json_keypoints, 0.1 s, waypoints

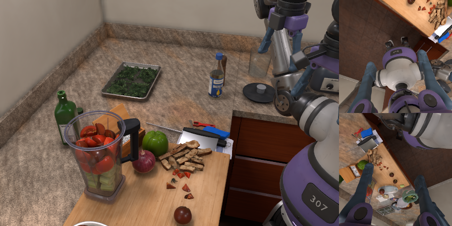R 217 -228 506, 1 1 -100, 5 100 1, 100. L 307 -32 509, 0 0 -100, 0 -100 0, 100. Camera 852 255 889, -42 -68 -61, -85 52 0
{"right": {"points": [215.1, -229.4, 625.5, 213.7, -288.2, 504.9, 220.0, -168.3, 506.1]}, "left": {"points": [306.8, -31.5, 629.0, 306.8, -91.6, 509.0, 306.7, 28.4, 508.9]}}

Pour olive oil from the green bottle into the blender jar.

{"right": {"points": [214.7, -255.2, 617.3, 210.4, -309.7, 494.8, 234.2, -192.2, 500.5]}, "left": {"points": [306.6, -32.0, 628.9, 306.6, -92.0, 509.0, 306.5, 28.0, 508.9]}}
